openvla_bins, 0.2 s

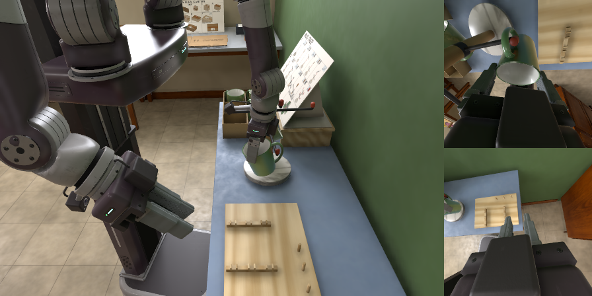R -60 108 426, 73 54 42, 4 58 -82, 26. L 102 -1 829, -3 69 73, -37 67 -65, 86. Base. Camera 686, -4 -81 -58

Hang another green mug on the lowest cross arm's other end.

128 128 128 128 128 128 71 128 130 142 129 141 109 163 128 128 128
